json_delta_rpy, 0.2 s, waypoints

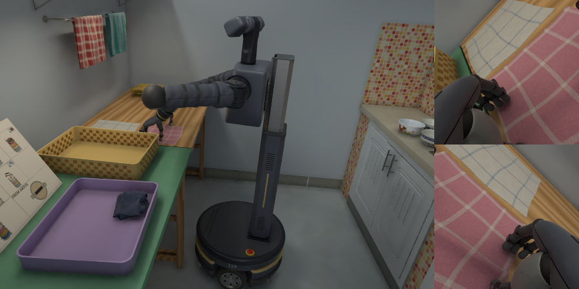R 506 -83 21, 1 0 -100, 98 21 1, 48, tips 15 18 124, 21 79 125, 4 83 125, -13 80 121, -28 82 109. L 486 120 22, 1 1 -100, -100 4 -1, 63, tips 16 -8 124, 21 -86 125, 4 -86 125, -12 -87 122, -27 -88 109. Base. Camera -124 1442 679, 18 -88 -43, -97 -23 5

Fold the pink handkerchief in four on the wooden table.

{"right": {"position": {"x": 7.3, "y": 1.5, "z": -7.1}, "rotation": {"roll": 0.0, "pitch": -0.1, "yaw": 0.0}, "grip": 0.62, "thumb": {"thumb_x": -0.2, "thumb_y": -8.8, "thumb_z": 0.1}, "index": {"index_x": 0.0, "index_y": 5.1, "index_z": 0.0}, "middle": {"middle_x": 0.0, "middle_y": 2.6, "middle_z": 0.0}, "ring": {"ring_x": 0.0, "ring_y": 4.3, "ring_z": 0.0}, "little": {"little_x": 0.0, "little_y": 4.0, "little_z": 0.0}}, "left": {"position": {"x": 4.6, "y": 0.1, "z": -7.1}, "rotation": {"roll": 0.1, "pitch": -0.2, "yaw": -0.2}, "thumb": {"thumb_x": -1.2, "thumb_y": 0.2, "thumb_z": 0.0}, "index": {"index_x": 0.0, "index_y": -0.2, "index_z": 0.0}, "middle": {"middle_x": -0.7, "middle_y": 0.1, "middle_z": 0.1}, "ring": {"ring_x": 0.0, "ring_y": -0.2, "ring_z": 0.0}, "little": {"little_x": -0.3, "little_y": 0.2, "little_z": 0.3}}}
